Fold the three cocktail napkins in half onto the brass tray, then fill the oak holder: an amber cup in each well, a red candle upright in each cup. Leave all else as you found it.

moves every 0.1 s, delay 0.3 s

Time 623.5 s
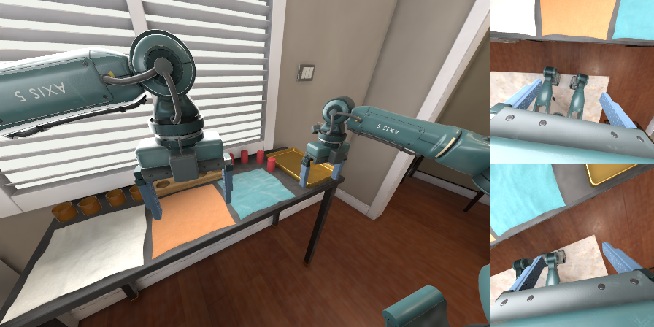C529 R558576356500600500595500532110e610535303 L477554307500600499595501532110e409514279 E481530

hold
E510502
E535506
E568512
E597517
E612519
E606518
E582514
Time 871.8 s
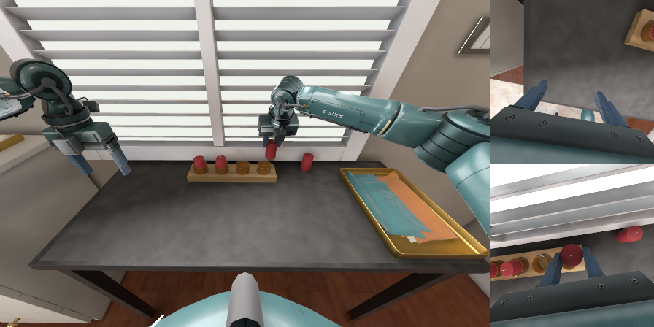C537 R518576374497590544600500508038e582533308 L410571332500600500600500499091e373531269 E500538

R479499495
R483499497500499500500
R486501499
R488503499
R490505500
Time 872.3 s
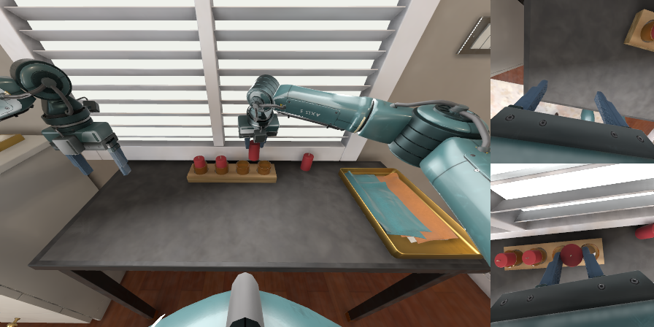C537 R506575371495590543599500512038e573532310 L410571332500600500600500499091e373531269 E500538

R492506500
R493507500
R493507500
R494506500
R496504500
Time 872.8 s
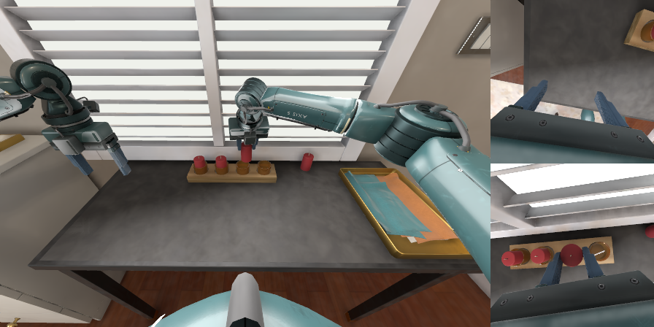C537 R499578371495590543599500512038e568533311 L410571332500600500600500499091e373531269 E500538

R498502500
R500501500
hold
hold
R500502500
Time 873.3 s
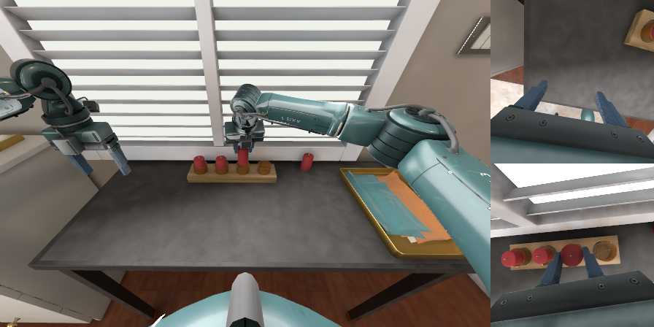C537 R498580371495590543599500512038e567534312 L410571332500600500600500499091e373531269 E500538

R500504500
R500506500
R500507499
R500509499
R499509500
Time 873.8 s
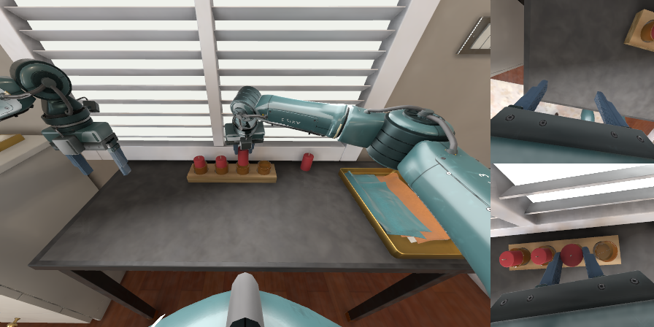C537 R498582371495590543599500512038e567535312 L410571332500600500600500499091e373531269 E500538

R499509500
R499509500
R500509500
R500508500
R500507500
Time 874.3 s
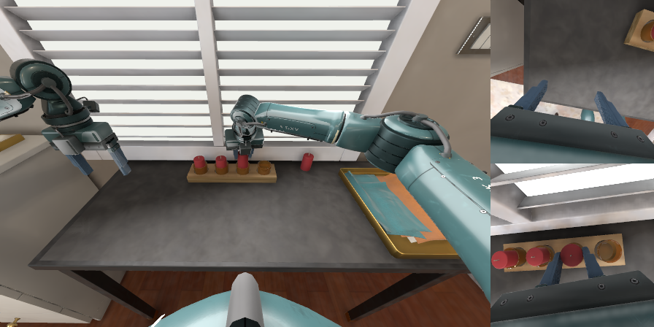C537 R497587371495590543599500512038e567537312 L410571332500600500600500499091e373531269 E500538

R500507500
R500507500
R500506500
R500505500
R500503500
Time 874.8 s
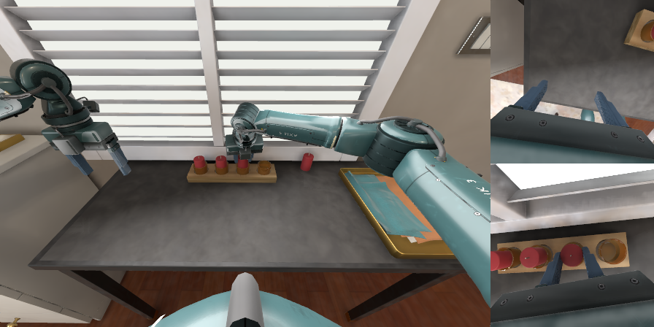C537 R497591371495590543599500512038e567539312 L410571332500600500600500499091e373531269 E500538

hold
R500501499
hold
hold
R500501500500500500516
hold
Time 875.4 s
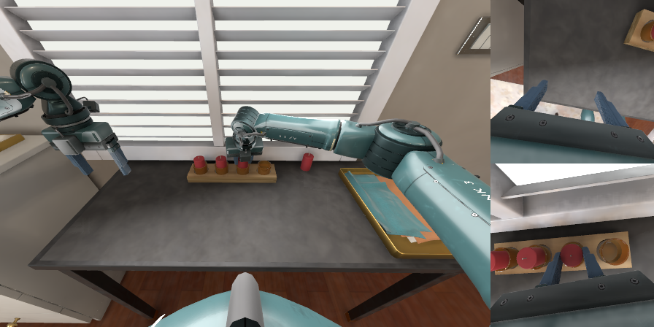C537 R497592371495590544599500512038e567540312 L410571332500600500600500499091e373531269 E500538

hold
hold
R500499500
R500494500
R501488499
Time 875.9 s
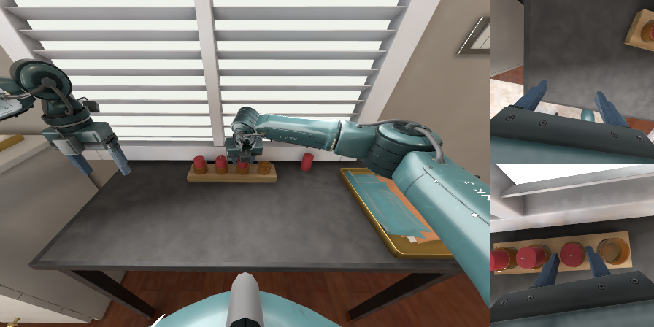C537 R497592371495590544599500512054e567540312 L410571332500600500600500499091e373531269 E500538

R501482498
R501478498
R501479498
R501484499
R501491500
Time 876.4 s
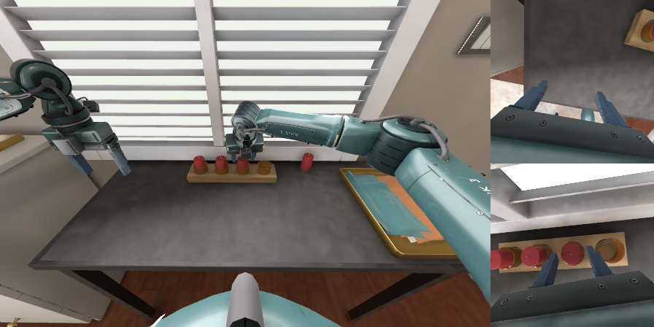C537 R498586370495590544599500512054e567536312 L410571332500600500600500499091e373531269 E500538

hold
R500500500
hold
hold
hold
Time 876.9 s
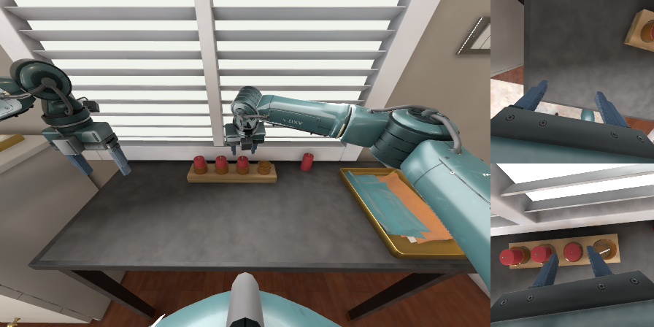C537 R498581370495590544599500512054e568534312 L410571332500600500600500499091e373531269 E500538

hold
R500501500
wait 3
R507500501
R513500502500501500500
R518500503
R521500503500501500500
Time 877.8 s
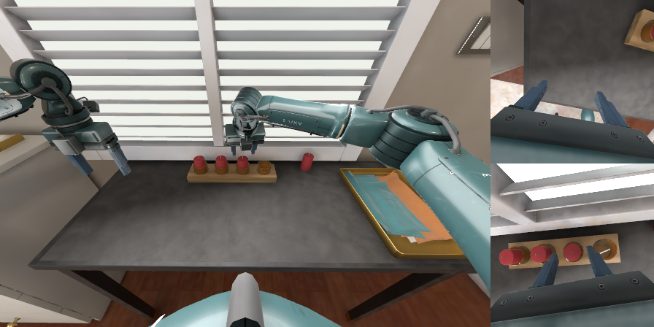C537 R499581370495590544599500512054e569534312 L410571332500600500600500499091e373531269 E500538

R525500503500502500500
R527500504500503500500
R529499504500503500500
R531499505
R532499505499502500500
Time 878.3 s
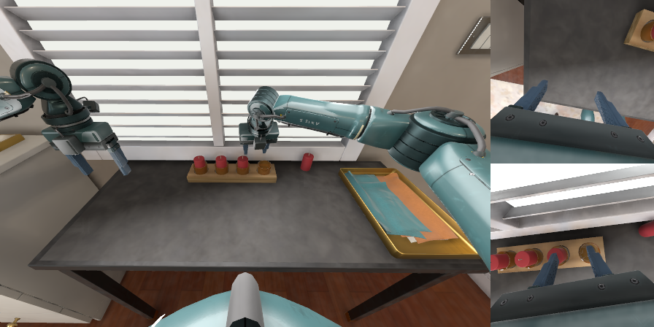C537 R513581372496590544600500508054e578534310 L410571332500600500600500499091e373531269 E500538

R533500505499503500500
R534500505500503500500
R534500505500503500500
R533500505500502500500
R532500506500502500500
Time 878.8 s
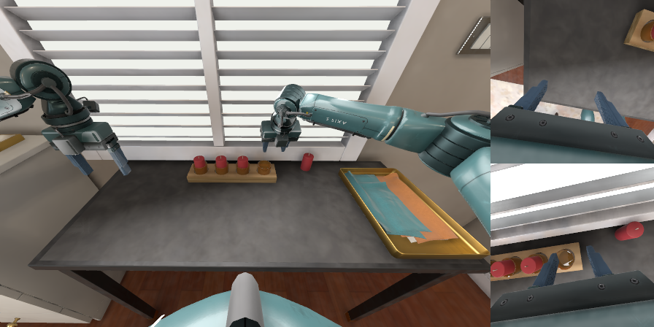C537 R531581375498590544600500504054e590535305 L410571332500600500600500499091e373531269 E500538

R530499506500502500500
R528499505500502500500
R526500504500502500500
R524500505
R520500505500501500500
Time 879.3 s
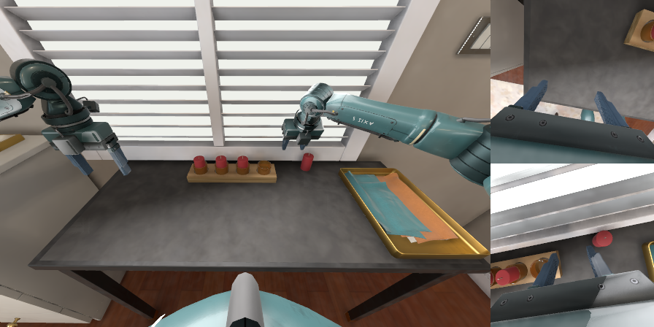C537 R547580378500590544600500500054e599536300 L410571332500600500600500499091e373531269 E500538

R516500504
R514502504
R512505504
R511509504
R510511504
